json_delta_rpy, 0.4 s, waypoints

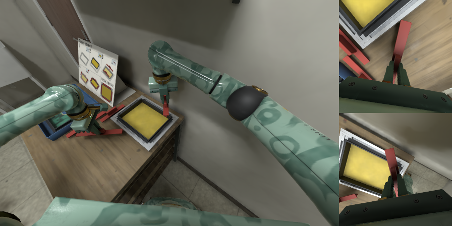R 530 56 149, 4 -5 -100, 12 -99 6, 11. L 395 361 64, 1 0 -100, -99 -16 0, 11. Base. Camera 152 7 523, 63 5 -77, 8 -100 0

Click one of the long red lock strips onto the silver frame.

{"right": {"position": {"x": 0.0, "y": 0.1, "z": -0.1}, "grip": 0.00}, "left": {"position": {"x": 25.8, "y": -95.6, "z": -0.1}, "rotation": {"roll": 0.3, "pitch": -0.2, "yaw": -32.1}, "grip": 0.00}}
